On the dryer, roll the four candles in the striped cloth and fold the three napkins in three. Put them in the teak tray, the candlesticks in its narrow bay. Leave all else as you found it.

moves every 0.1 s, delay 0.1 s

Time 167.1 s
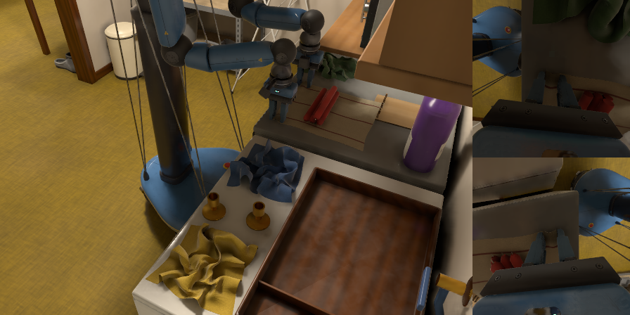C542 R533690506500600499411500546026e455638524 L561690558500600499589499454027e504638614

hold
R499501500500500501497 L499501501500500501497
hold
R499501500500500500497 L500501500501500500497
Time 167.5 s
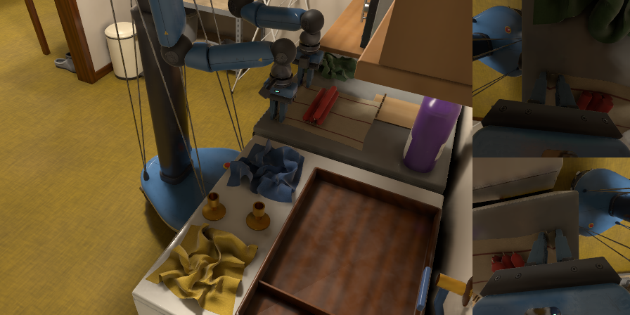C542 R533690506500600499411500546020e455638524 L561690558500600499589500454022e504638614

hold
R499501500501500501497 L499501500500500501497
hold
R500501500500500500497 L500501501500500500497
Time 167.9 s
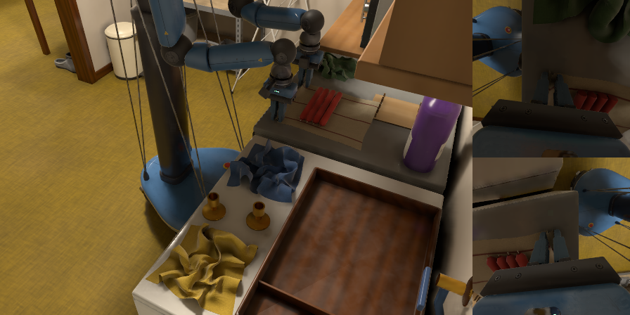C542 R532690506500600500411500546015e455638524 L561690558500600499589500454016e504638614

hold
R499501500500500501497 L499501501501500500497
hold
R499501500500500500497 L500501500500500501497
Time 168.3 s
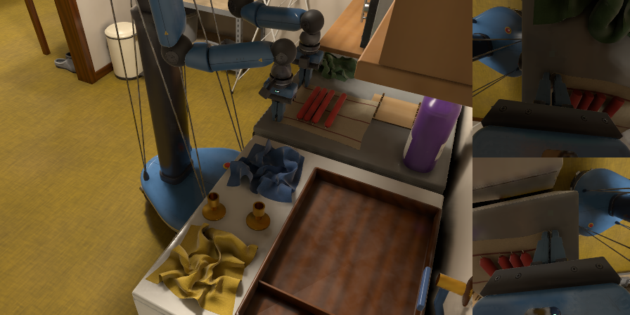C542 R532690506500600500411500546007e455638524 L561690558500600500589500454010e504638614

hold
L499501500500500500497
hold
hold
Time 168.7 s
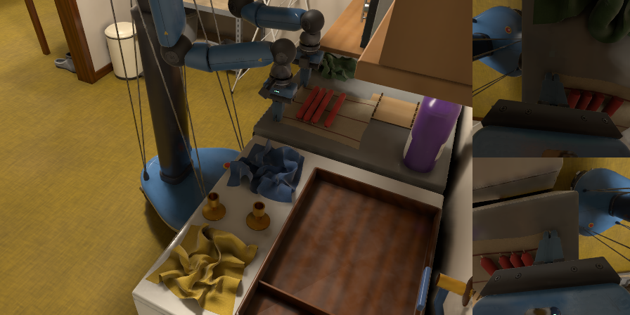C542 R532690506501600500411501546002e454638524 L561690558500600499589500454002e504638614

hold
hold
L500501501500500500508
hold
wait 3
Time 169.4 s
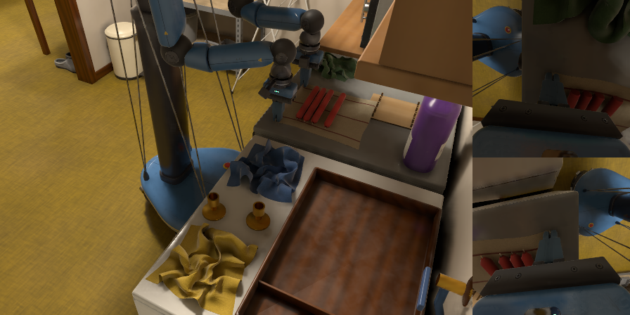C542 R532690506501600500411501546002e454638524 L561690558500600499589499454002e504638614

hold
hold
hold
hold
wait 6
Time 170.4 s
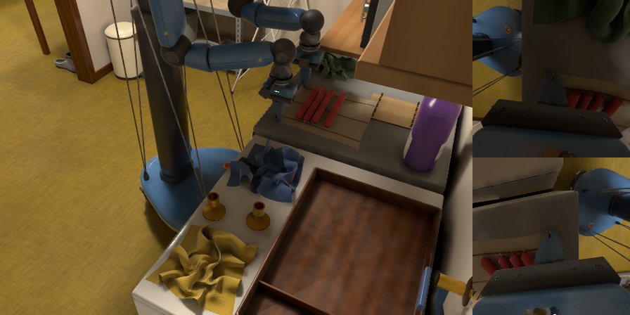C542 R532690506501600500411501546002e454638524 L561690558500600499589499454002e504638614

hold
hold
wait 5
R500499500500500501528 L500499500501500500528
R500497500 L500497500
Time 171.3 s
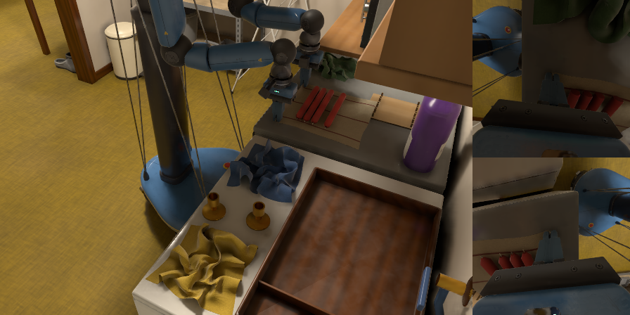C542 R532690506500600500411500546002e454638524 L561690558500600499589499454002e504638614

L500497500
hold
hold
hold
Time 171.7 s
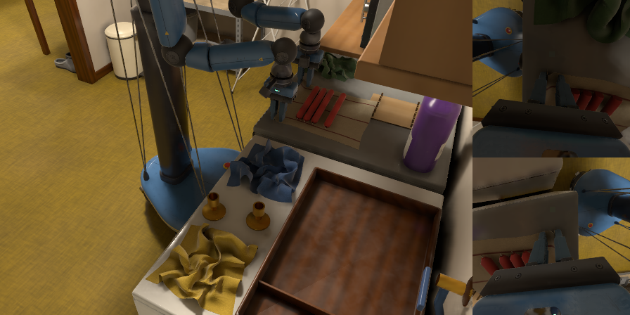C542 R532689506500600500411500546025e455638524 L561689558500600500589500454029e504638614

hold
hold
hold
R500492500 L500492500
R500484500 L500485500
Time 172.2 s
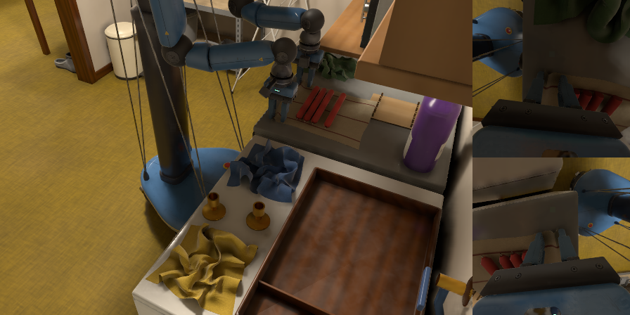C542 R532689506500600500411500546030e455638524 L561689558500600500589500454030e504638614

R500481500 L500481500499500501500
R502482501501500499500 L501481498498500501500
R507487501503500498500 L506485492497500502500
R513493501504500498500 L511489486496500502500
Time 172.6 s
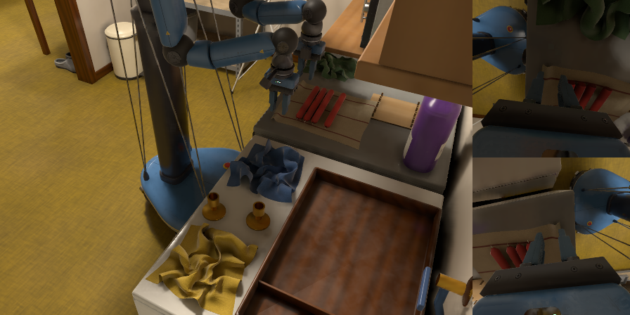C542 R533681506501600501411500546030e456638523 L561681557499600498589500454030e505638613

R520496502504500499500 L516492479495500503500
R525497503504500498500 L520494473495500503500
R527498504504500498500 L522495469495500502500
R527498504504500498500 L522495467495500502500
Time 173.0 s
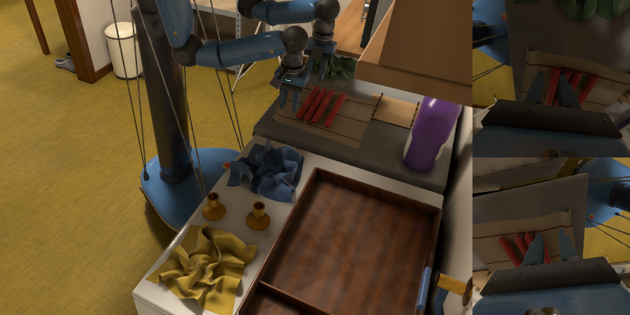C542 R542679507504600507411500546030e463637522 L569677547495599491589500454030e513636607

R524498504504500498500 L521497468495500503500
R521500503504500498500 L519499470495500503500
R518502503504500498500 L517502473495500502500
R516504503503500498500 L516505474495500502500
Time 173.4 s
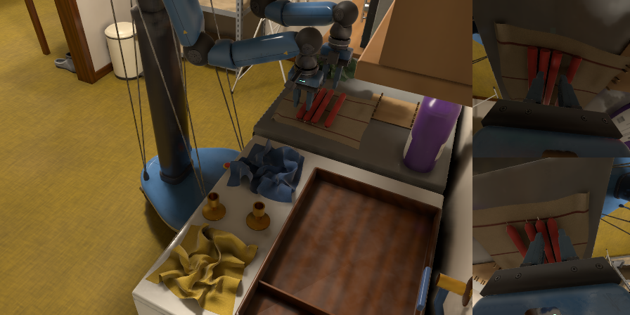C542 R553679509506599513411499545030e472635520 L578677533491598484589501454030e523631597

R513506502503500498500 L513507477495500502500
R510507502503500498500 L511508481496500501500
R507505501502500498500 L508507486
R504503501 L504504490498500500500
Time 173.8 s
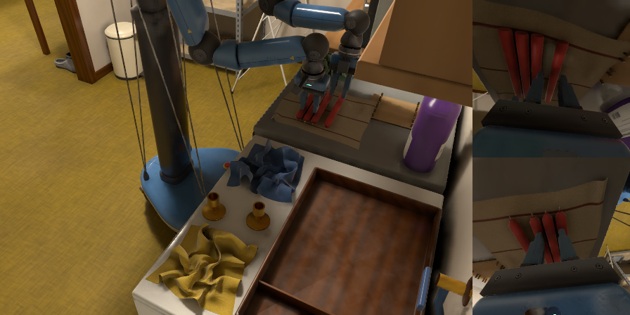C542 R558682510509598517411500545030e476634518 L583680524488597478589500453030e530626591

L501502495
R500500500
hold
hold
R499500500501500500540 L500500500500500500497
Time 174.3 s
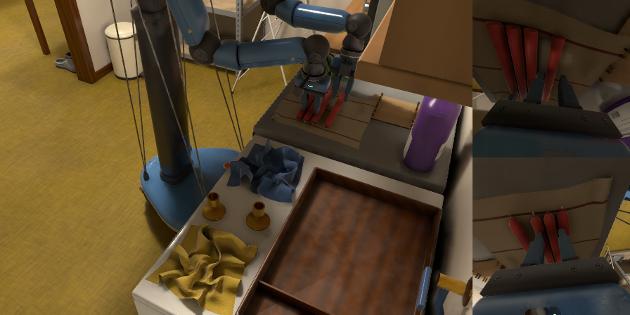C542 R559682510509598518411500545030e476634518 L584681522488596477589500453030e532625589

R499500501501500500540 L500501500
R499500501500500500540 L499503500
R499500501500500500540 L499504501
R499500500500500500540 L499504501
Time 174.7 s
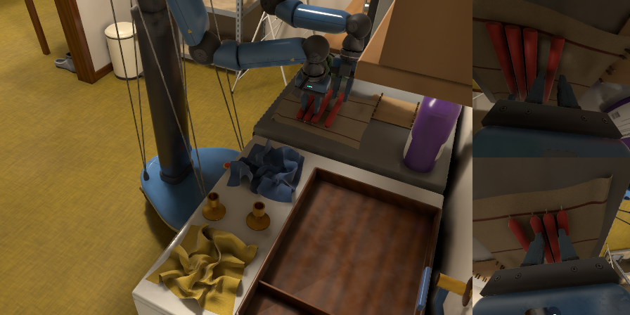C542 R559682510509598519411500545030e476634518 L584681522488596477589500453027e532625590

R499501500500500500540 L499504500
L499504500
R500502500 L500504500
R500502500 L500504500
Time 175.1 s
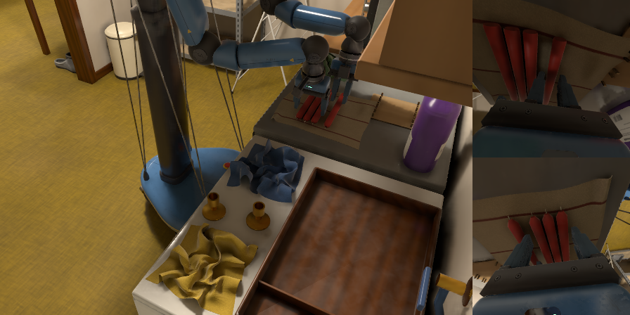C542 R558683510509598519411500545084e476634518 L584684522488596477589500453027e531625590

R500503500 L500504500
R500504500 L500504500
R500504500 L500503500
R499504500 L500503500
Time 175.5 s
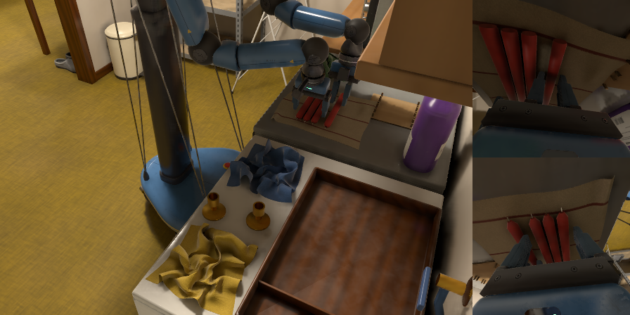C542 R559684510509598519411500545084e476634518 L584686522488596477589500453027e532625590

R499505500 L500504500
R500506500 L500503500
R500505500 L500502500
R500503500 L500501500
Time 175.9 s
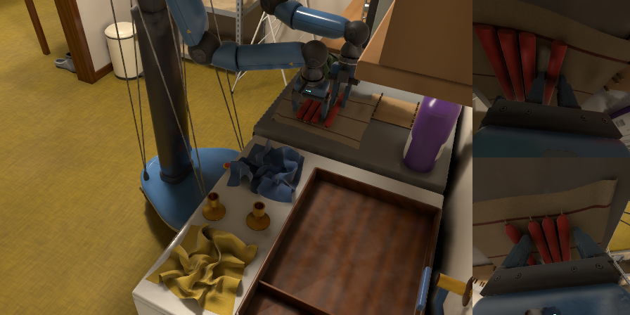C542 R558687510509598519411500545084e476634518 L584687522488596477589500453027e532625589

R500502500 L500501500
R500501501
hold
hold
